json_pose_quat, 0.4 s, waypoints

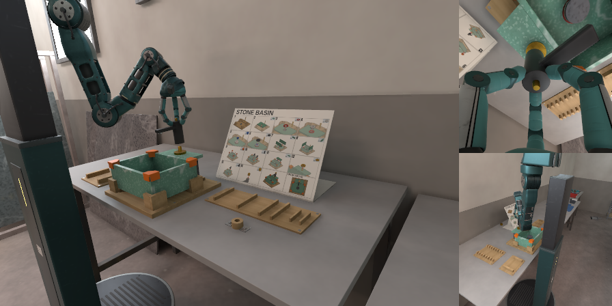R 292 -226 246, 0 0 -100, -30 95 0, 30, tips 0 -23 151, 21 12 151, -20 11 151. Base. Camera -354 -1028 383, 73 63 -26, 63 -77 -7
{"arm": {"position": [0.292, -0.226, 0.246], "rotation": [0.001, -0.152, 0.988, -0.001], "gripper": 0.030, "thumb": [0.000, -0.023, 0.151], "index": [0.021, 0.012, 0.151], "middle": [-0.020, 0.011, 0.151]}, "base": [0.000, 0.000, 0.000]}

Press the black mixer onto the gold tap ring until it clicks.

{"arm": {"position": [0.293, -0.226, 0.245], "rotation": [-0.010, -0.148, 0.989, 0.011], "gripper": 0.038, "thumb": [0.000, 0.018, 0.120], "index": [-0.027, -0.016, 0.100], "middle": [0.028, -0.015, 0.099]}}
